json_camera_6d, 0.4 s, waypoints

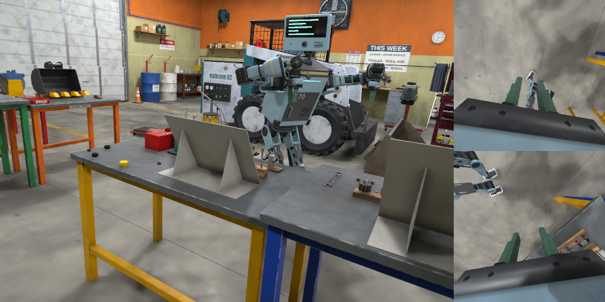R 378 -299 1775, -6 96 27, 36 27 -89, 40. L 1004 -358 2122, -5 96 28, -66 18 -73, 30. Base. Camera 1269, 6 -96 -27
{"right": {"position": [0.378, -0.299, 1.775], "rotation": [0.929, -0.042, 0.367, 0.364, 0.272, -0.891], "gripper": 0.040}, "left": {"position": [1.004, -0.358, 2.122], "rotation": [0.747, 0.222, -0.626, -0.662, 0.176, -0.728], "gripper": 0.030}, "base": [0.000, 0.000, 0.000]}

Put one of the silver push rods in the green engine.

{"right": {"position": [0.378, -0.299, 1.775], "rotation": [0.930, -0.041, 0.366, 0.363, 0.272, -0.891], "gripper": 0.040}, "left": {"position": [1.004, -0.358, 2.122], "rotation": [0.747, 0.221, -0.626, -0.662, 0.175, -0.729], "gripper": 0.030}, "base": [-0.035, 0.030, 0.000]}
